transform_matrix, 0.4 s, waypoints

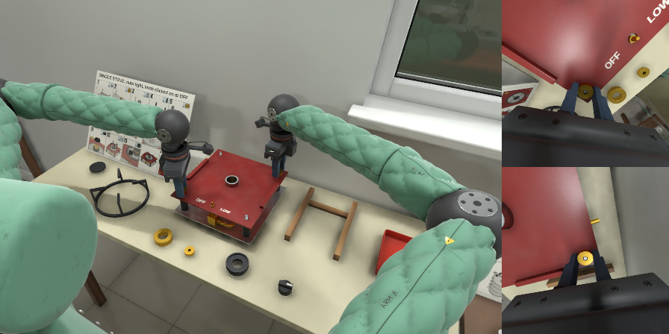R 768 141 100, 0 0 -100, 99 15 0, 27. L 516 300 98, 0 0 -100, -79 -61 0, 27. Base. Camera 121 -279 731, 60 49 -63, 64 -76 2
right matrix: -0.149 0.989 -0.002 0.768 0.989 0.149 -0.002 0.141 -0.002 -0.002 -1.000 0.100; gripper: 0.027
left matrix: 0.614 -0.789 -0.002 0.516 -0.789 -0.614 0.002 0.300 -0.003 0.000 -1.000 0.098; gripper: 0.027
base: 0.000 0.000 0.000

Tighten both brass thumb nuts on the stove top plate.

right matrix: -0.137 0.991 -0.002 0.768 0.991 0.137 -0.002 0.141 -0.002 -0.002 -1.000 0.100; gripper: 0.018
left matrix: 0.686 -0.727 -0.003 0.517 -0.727 -0.686 0.001 0.299 -0.003 0.002 -1.000 0.099; gripper: 0.042
